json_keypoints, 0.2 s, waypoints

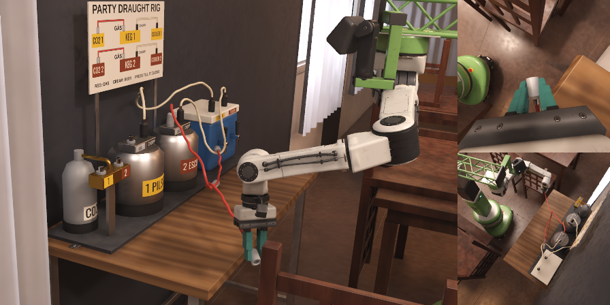R 667 362 62, -7 16 -98, 90 44 0, 24. Camera 591 1581 696, 12 -95 -29, -99 -14 6
{"arm": {"points": [675.6, 343.2, 180.0, 647.0, 352.6, 61.8, 686.5, 371.7, 61.9]}}

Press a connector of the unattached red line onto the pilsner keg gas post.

{"arm": {"points": [675.6, 343.0, 180.0, 657.5, 357.5, 61.8, 675.8, 366.4, 61.9]}}
